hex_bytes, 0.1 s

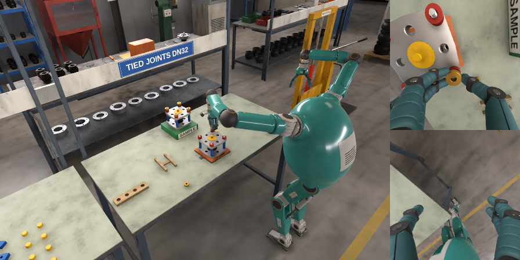R 751 891 1823, 1 100 0, 100 -1 -3, 121, tips 0 -70 145, 12 68 146, -12 68 147. L 67 967 1420, 0 100 1, -34 -1 94, 19, tips 0 18 145, 12 -18 146, -12 -19 146. Base. Camera 1111, -3 57 82, 100 5 0

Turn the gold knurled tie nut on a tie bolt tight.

8008008008008008000BB8008008008008008008008008007FA8007FF80B7FDABAF6280080D800800800800800800800800800800
